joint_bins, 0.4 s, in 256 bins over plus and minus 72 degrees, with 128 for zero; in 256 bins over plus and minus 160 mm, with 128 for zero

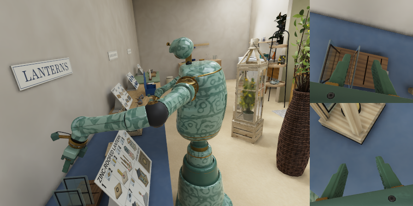R joints 45 74 -67 108 -98 39 -45, 446 -292 108, 38 53 -76, 82 -57 1, 52. L joints 101 80 -103 78 -111 60 -2, 525 614 243, 51 12 -85, 25 -97 1, 40. Torso joints 376. Base. Camera -32 1075 689, 28 -90 -33, -96 -26 -10

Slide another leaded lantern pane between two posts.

128 128 128 128 128 128 128 121 128 128 128 127 129 128 127 92 128 128 128 128
